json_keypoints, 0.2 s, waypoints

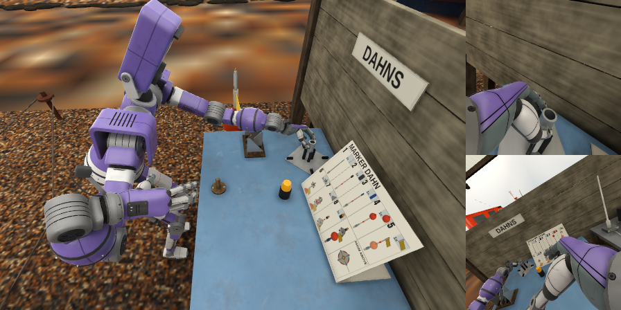R 262 -402 1206, 27 84 -47, 95 -31 0, 96, tips 15 -12 123, 21 106 124, 4 106 125, -13 107 122. L 808 45 903, 55 -56 -61, -71 -70 0, 24, tips 15 -25 124, 24 -65 126, 7 -64 125, -10 -40 61. Base. Camera 408 -766 1658, 2 71 -71, 100 -4 -2
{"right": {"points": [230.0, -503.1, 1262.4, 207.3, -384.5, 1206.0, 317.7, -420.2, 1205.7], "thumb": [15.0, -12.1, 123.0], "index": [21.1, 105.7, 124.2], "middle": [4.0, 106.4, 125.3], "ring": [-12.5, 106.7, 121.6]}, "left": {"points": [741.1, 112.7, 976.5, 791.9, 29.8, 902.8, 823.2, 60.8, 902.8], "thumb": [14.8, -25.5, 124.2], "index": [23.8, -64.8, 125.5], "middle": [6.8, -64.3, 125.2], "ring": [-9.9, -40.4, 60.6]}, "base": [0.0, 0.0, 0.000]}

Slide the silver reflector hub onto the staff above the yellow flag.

{"right": {"points": [230.1, -503.1, 1262.2, 207.4, -384.5, 1205.8, 317.8, -420.2, 1205.5], "thumb": [14.9, -12.0, 123.1], "index": [21.1, 105.6, 124.3], "ring": [-12.6, 106.7, 121.6]}, "left": {"points": [741.1, 112.8, 978.4, 797.2, 35.0, 904.8, 817.9, 55.5, 904.8], "thumb": [19.0, -63.2, 108.3], "index": [21.0, -45.2, 118.6], "middle": [5.5, -46.0, 117.2], "ring": [-9.9, -40.4, 58.2]}, "base": [-0.2, 0.1, 0.000]}
